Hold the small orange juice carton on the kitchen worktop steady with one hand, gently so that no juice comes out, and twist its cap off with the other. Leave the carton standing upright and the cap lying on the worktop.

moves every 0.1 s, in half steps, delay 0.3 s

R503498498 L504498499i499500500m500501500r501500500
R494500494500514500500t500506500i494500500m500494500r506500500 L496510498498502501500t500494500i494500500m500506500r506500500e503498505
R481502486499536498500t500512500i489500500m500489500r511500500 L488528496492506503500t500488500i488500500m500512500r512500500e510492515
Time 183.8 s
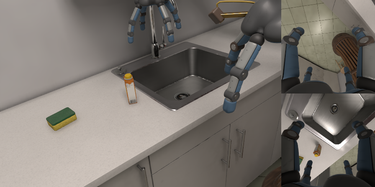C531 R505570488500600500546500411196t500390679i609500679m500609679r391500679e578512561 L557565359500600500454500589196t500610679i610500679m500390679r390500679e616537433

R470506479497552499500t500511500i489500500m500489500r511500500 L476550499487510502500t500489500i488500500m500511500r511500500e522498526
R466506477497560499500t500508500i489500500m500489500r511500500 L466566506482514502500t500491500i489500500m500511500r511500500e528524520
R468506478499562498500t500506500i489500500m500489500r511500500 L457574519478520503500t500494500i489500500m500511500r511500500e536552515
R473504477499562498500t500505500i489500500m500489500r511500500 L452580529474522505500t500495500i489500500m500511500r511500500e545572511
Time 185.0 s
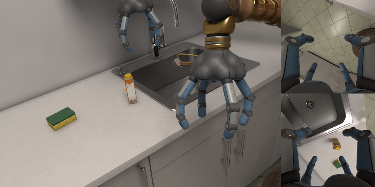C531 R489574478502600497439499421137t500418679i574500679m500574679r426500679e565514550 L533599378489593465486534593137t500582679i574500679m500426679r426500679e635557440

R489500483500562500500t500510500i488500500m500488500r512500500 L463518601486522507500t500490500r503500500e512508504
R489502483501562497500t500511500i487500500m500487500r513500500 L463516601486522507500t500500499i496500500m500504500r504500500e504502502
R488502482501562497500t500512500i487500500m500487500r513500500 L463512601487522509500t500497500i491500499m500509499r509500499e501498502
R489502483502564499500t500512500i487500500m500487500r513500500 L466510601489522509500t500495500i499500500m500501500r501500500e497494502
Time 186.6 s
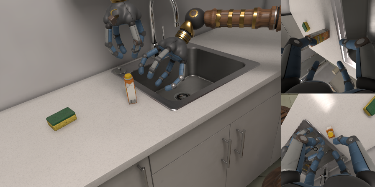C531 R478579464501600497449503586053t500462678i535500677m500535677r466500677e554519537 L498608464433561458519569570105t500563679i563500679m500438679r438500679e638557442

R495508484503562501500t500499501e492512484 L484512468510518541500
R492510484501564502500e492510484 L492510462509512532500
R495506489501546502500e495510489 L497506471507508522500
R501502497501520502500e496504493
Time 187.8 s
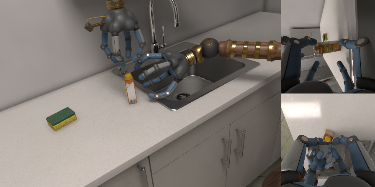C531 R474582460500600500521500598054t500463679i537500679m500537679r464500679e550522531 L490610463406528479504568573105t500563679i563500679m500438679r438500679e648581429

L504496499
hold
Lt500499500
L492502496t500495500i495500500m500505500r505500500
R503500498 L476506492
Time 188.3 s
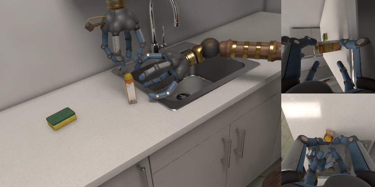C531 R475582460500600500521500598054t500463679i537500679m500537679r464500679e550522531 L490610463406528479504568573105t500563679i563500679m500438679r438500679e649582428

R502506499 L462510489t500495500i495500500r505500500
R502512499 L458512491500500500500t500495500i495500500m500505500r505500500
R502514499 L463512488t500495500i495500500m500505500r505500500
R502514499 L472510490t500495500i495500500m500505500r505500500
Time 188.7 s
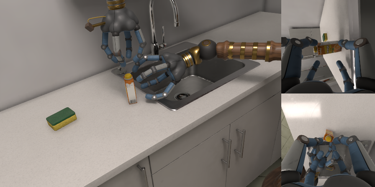C531 R475583459500600500521500598054t500463679i537500679m500537679r464500679e550522531 L486611462406527479503568573097t500558679i559500679m500442679r441500679e645580428

R503512501 L481508493t500495500i495500500m500505500r505500500
R504510499 L488506496t500495500i495500500m500505500r505500500
R504508499 L495504496t500495500i495500500m500505500r505500500
R502506499 Lt500495500i495500500m500505500r505500500
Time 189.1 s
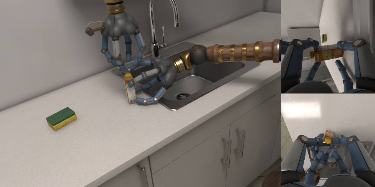C531 R474586459500600500521500598054t500463679i537500679m500537679r464500679e550524531 L478615460406527478503568573086t500552679i554500679m500447679r447500679e634573425

R502502499 L504498499t500495500i495500500m500505500r505500500
Lt500495500i495500500m500505500r504500500
L506496498t500499500i495500500m500505500r499500500
Li495500500m500500501
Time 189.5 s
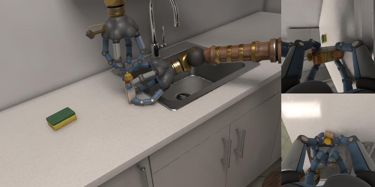C531 R474589460500600500521500598054t500463679i537500679m500537679r464500679e551526531 L476616460406527479503568573074t500546679i548500679m500453679r453500679e630570424

Lt500496499i498500499m500503499r504501499
Lt500493498i494500498m500507498r510501498
Lt500491497i490500496m500511496r513501496
R503498501 L506496498r511501497
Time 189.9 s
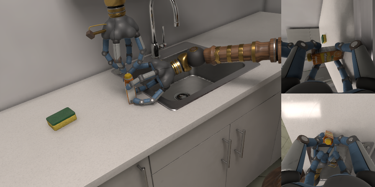C531 R474589460500600500521500598054t500463679i537500679m500537679r464500679e551526531 L476616460406527479503568573070t500545679i544500679m500455679r452499679e630570424

L507494500i491499497m501509497
Li493498498m502508497
L506494498
hold
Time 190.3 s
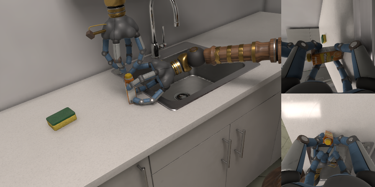C531 R474589460500600500521500598054t500463679i537500679m500537679r464500679e551526531 L476616460406528479503568573065t500542678i542501678m499458678r456499678e630570424

R504500499500502500500t500503500i497500500m500497500r503500500
R504512499500512500500t500505500i495500500m500495500r505500500
R506526501500522500500t500505500 Li493497498m503507498r509503497
R506530501500524500500t500505500i495500500m500495500r505500500e502518496
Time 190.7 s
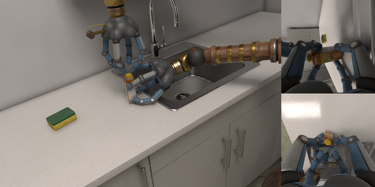C531 R474589460500600500521500598054t500463679i537500679m500537679r464500679e551526531 L476616460406528479503568573064t500542679i541501678m499458678r456499678e630570424

R506526498500522500500t500505500i495500500m500495500r505500500
R506520498500518500500t500505500i495500500m500495500r505500500
R504516499500514500500t500505500i495500500m500495500r505500500
R503510501501508502500t500505500i495500500m500495500r505500500
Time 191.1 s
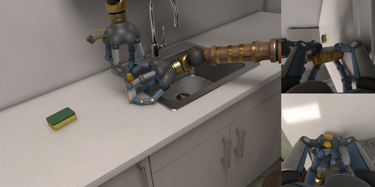C531 R475594460500600500536500593042t500470679i531500679m500531679r469500679e551529531 L476616460406528479503568573065t500542678i542501678m499458678r456499678e630570424

R503504498501504502500t500505500i495500500m500495500r505500500 Li493496498m504507498r509504497
R503500498500502500500t500505500i495500500m500495500r505500500
Rt500501500i495500500m500495500r505500500
Rt500499500i494500500m500494500r506500500
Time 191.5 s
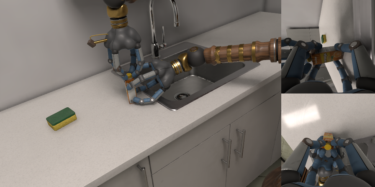C531 R475598460500600500544500590030t500476679i526500679m500526679r475500679e552532530 L476616460406528479503568573065t500542679i542501678m499458678r456499678e630570424

Rt500504498i496500498m500496498r504500498
Rt500509496i490500494m500490494r510500494
Rt500514494i484500490m500485491r516500490
Rt500513493i482500490m500483490r518500490
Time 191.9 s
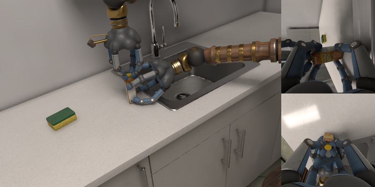C531 R475598460500600500545500589025t500477679i522500680m500521680r479500680e552532530 L476616460406528479503568573065t500542679i542501678m499458678r456499678e630570424

hold
R503498501500498500500r517500491 Li493495498m505507498r509505498
R503498501500484500500
R504496499500468500500
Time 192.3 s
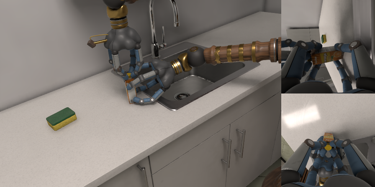C531 R475598460500600500545500590022t500480679i521500679m500521679r480500679e552532530 L476616460406528479503568573065t500542679i542501678m499458678r456499678e630570424

R504496499501456502500e494486499
R504496499501450502500
R503496501500444500500i484497491m504483491r517503490
R503496501500438500500i484495491m506484491
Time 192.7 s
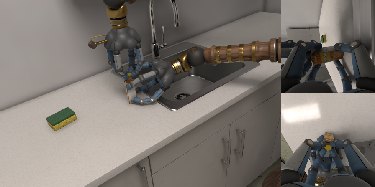C531 R475598460500600500533500594021t500480678i521501679m499521678r480499679e552532530 L476616460406528479503568573065t500542679i542501678m500458678r456499678e630570424

R503496498500434500500i485492491m508484491r518507490e493484497
R503496498500428500500
R503496498500418500500i485488491m511484491r516511491 Lt500492497i492494497r508506497
R504496499500410500500e496488498
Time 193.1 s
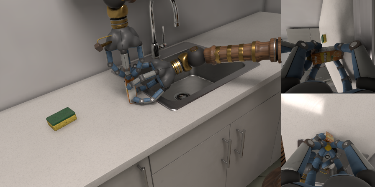C531 R475598460500600500486500599021t500480678i520506678m495520678r480495678e552529531 L476616460406527478503568573065t500543679i542501678m500458678r457499678e630570424

R503496501500408500500i484488491m510484491r516511491
R502496499500408500500i482495490m502484491r515505492e495486496
R503496498500408500500i481498490m498484491r513501493
R503496498500406500500t500511494i481500490m496484491r512500493e495488496
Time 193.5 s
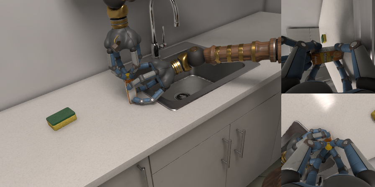C531 R475598460500600500431500572021t500480678i523498679m503521678r482502678e551526531 L476616460406528478503568573065t500542679i542500678m499458678r457499678e630570424

R504498499500408500500
R502496499500408500500e494490494
R502496499500408500500i480500489m497484491r513500492
R503496498500408500500e494488494
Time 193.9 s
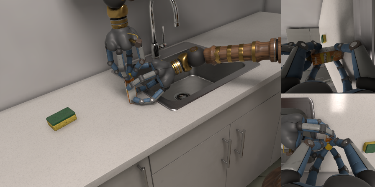C531 R475598460500600500401500511021t500480678i523497679m504521678r482502678e551523532 L476616460406528479503568573065t500542678i541500678m498458678r456499678e630570424

R504496499500408500500
R504496499500408500500
R504496499500408500500e498496497
R503496498500408500500
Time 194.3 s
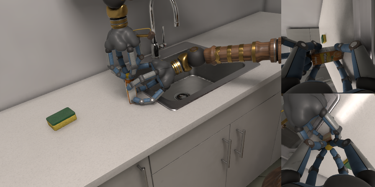C531 R475598460500600500417500445021t500480678i522500679m501521678r481500678e550520532 L476616460406528479503568573065t500542678i541500678m498458678r456499678e630570424

R503496498500408500500e494488494
R504498499501408502500
R503496501501408502500
R504496499500410500500e497498495 Li494496498m506507498r508505497
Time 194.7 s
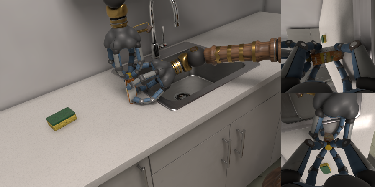C531 R475598460501600500472500404021t500480678i522500679m501521678r481500678e550518532 L476616460406527479503568573065t500542678i541500678m498458678r456499678e630570424

R504496499500410500500
R504496499500408500500e498494497
R504498499500408500500
R502496499500408500500e498496497
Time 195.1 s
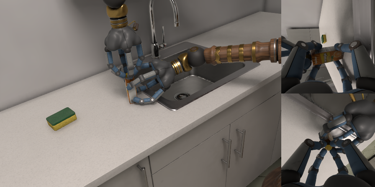C531 R475598460500600500539500408021t500480678i522500679m500521678r481500678e550517532 L476616460406527479503568573064t500542678i541500678m499458678r456499678e631570424

R504496499500408500500t501511494i481497489m501484491
R503496501500408500500e499494498
R503496501500408500500
R504496499501410502500e499496498
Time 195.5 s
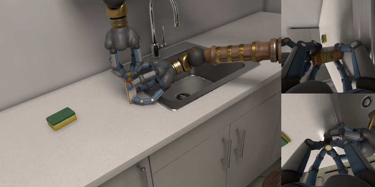C531 R475598460500600500589500455021t500480678i522500679m500521678r481500678e550515532 L476616460406527479503568573064t500542678i542501678m499458678r456499678e630570424

R504498499500418500500
R503496501500428500500
R503496498500444500500e497502495
R504496499500460500500t501512494i481499489m500484492r514501493
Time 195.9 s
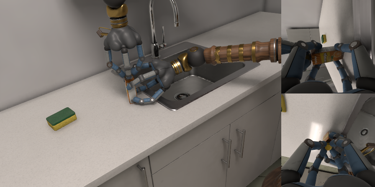C531 R475597460500600500598500522021t500480678i522499678m501520678r481500678e549513532 L476616460406527479503568573064t500542678i542501678m500458678r456499678e630570424

R504492499500480500500 Li492494498
R503488501
R502484499
R503480498
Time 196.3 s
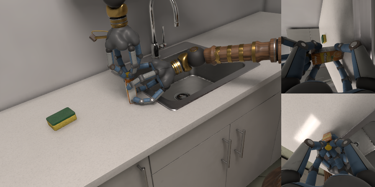C531 R475597460500600500583500556021t500480678i522499678m501521678r481500678e549513532 L476616460406527479503568573064t500542678i542501678m500458678r457499678e630570424

R503474498e499488498
R504474499e500488500
R503482501e499494498
Re497502495
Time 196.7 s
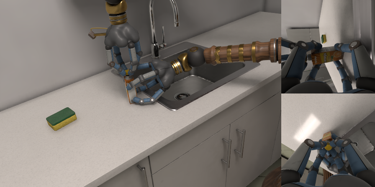C531 R475594460500600500582500557021t500480678i522500678m501521678r481500678e549512532 L476616460406528479503568573065t500542678i542500678m499458678r456499678e630570424

hold
R503498498
R502496499t501512494 Lt500495498i494496498m504505498r505504498
R490488507500506500500t501512494i480499489 Lt500499500i498499500m501502500r502501500
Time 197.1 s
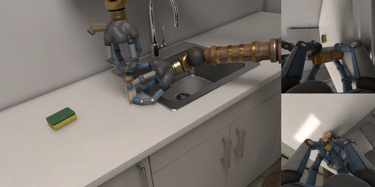C531 R475591460500600500582500557021t500480678i522500678m501521678r481500678e549509532 L476616460406528479503568573065t500542678i542500678m499458678r456499678e630570424

R473482518500514500500t501512494 Lt500501500i501500500m500499500r499500500
R456486527498520501500t501512494r513501493 Lt500501500i502500500m501498500r499500500
R440492537499524503500t501512494e486500478 Lt500502500i502499500m501498500r498501500
R429498545501528502500t501512494e482500469 Lt500502500i503499500m501497500r498501500
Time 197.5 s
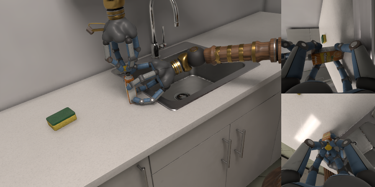C531 R473590461501600500584499554021t500480678i522500678m501521678r481500678e549509532 L476616460406528479503568573066t500543679i542501679m498458679r455499678e630570424

R422504549501532502500t501512493m500484491e474510457 L506494498t500507500i508499500m501493500r494501500
R427528546501534502500t502512493i480498489e472524451 L508494497t500510500i510499500m502488500r489501500
R439552538501532502500t502512494 L512494499m501491500r491501500
R462572525501524502500t502511494 L518490502t500504500r496501500
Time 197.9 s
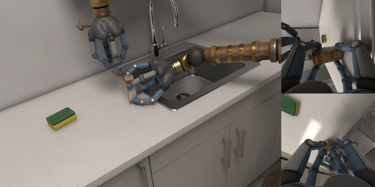C531 R458589470501600500593500537021t500480679i522500678m501521678r481500678e547509528 L476616460406528479503568573072t500546679i545501679m498455679r453499679e630570424

R483582511501514504500t502512494 L527486504i502500500m500499500e524510515
R499580503t502512494 L539482505r501500500
R506572501t502512494m499484492e494538480 L552476509
R504562499501500502500t502512494e496534476 L559472509
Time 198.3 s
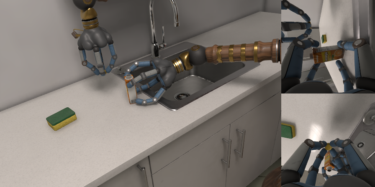C531 R446602477502600499599499517021t500480678i522500678m501521678r481500678e542515519 L478615461406528479504568573090t500555679i554500679m500445679r444500679e633572425

R503552498t502512494e496536476 L556472509
R503544498t502512493i480498488e498532479 L545476506
R503536498t502512493e497524481 L532480505
R502524499t502512493 L519488504
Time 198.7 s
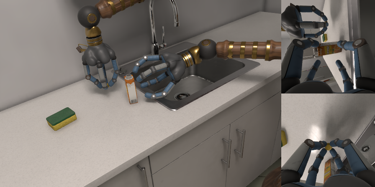C531 R446618478500600500599500515021t500480679i522500678m500521678r481500678e542524516 L489610463406528479504568573090t500555679i554500679m500445679r445500679e646579429

R504514499t502512494i480498489
R504504499t502512494 L503496498
Rt502512494
Rt502512494m500483491
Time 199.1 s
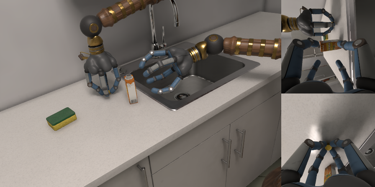C531 R446625478500600500599500515021t500480678i521500678m500521678r480500678e542528513 L494607464406528479504568573090t500555679i554500679m500445679r445500679e653583430

Rt502512494
Rt502512493
Rt502512493
Rt502512494r513501494 L503498501
Rt502512494
Rt502512494 L502496499
